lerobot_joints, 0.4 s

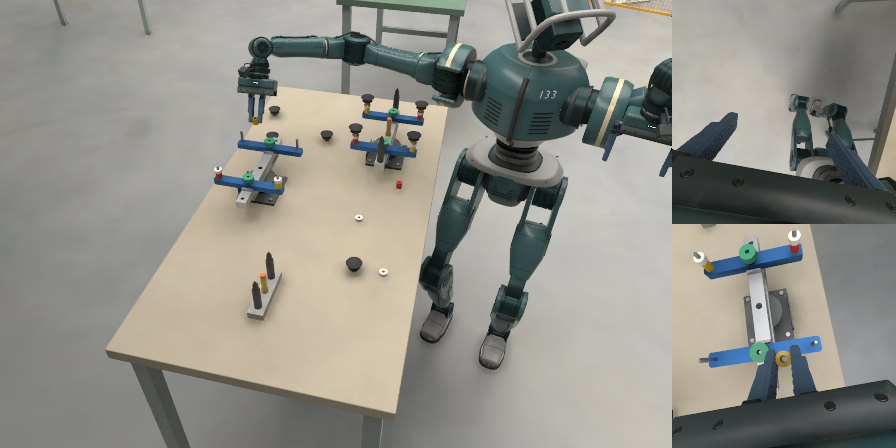R joints 93 96 -83 54 110 -83 120, 345 -721 180, 47 15 -87, 31 -95 0, 17. L joints 3 123 30 120 -45 97 -139, 289 300 343, 0 0 -100, 0 -100 0, 110. Torso joints 406. Base. Camera 1501 198 1065, -65 -36 -67, -49 87 1
{"right_j1.pos": 93.2, "right_j2.pos": 95.7, "right_j3.pos": -83.3, "right_j4.pos": 54.3, "right_j5.pos": 109.6, "right_j6.pos": -82.6, "right_j7.pos": 119.8, "right_grip.pos": 15, "left_j1.pos": 3.4, "left_j2.pos": 123.0, "left_j3.pos": 29.5, "left_j4.pos": 120.0, "left_j5.pos": -44.9, "left_j6.pos": 97.4, "left_j7.pos": -138.9, "left_grip.pos": 100, "t1.pos": 405.9, "forward.pos": 0.0, "left.pos": 0.0, "turn_left.pos": 0.0}

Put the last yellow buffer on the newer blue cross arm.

{"right_j1.pos": 91.9, "right_j2.pos": 94.3, "right_j3.pos": -82.6, "right_j4.pos": 49.7, "right_j5.pos": 106.4, "right_j6.pos": -77.2, "right_j7.pos": 129.3, "right_grip.pos": 0, "left_j1.pos": 3.4, "left_j2.pos": 123.0, "left_j3.pos": 29.5, "left_j4.pos": 120.0, "left_j5.pos": -44.9, "left_j6.pos": 97.5, "left_j7.pos": -138.9, "left_grip.pos": 100, "t1.pos": 405.9, "forward.pos": 0.0, "left.pos": 0.0, "turn_left.pos": 0.0}
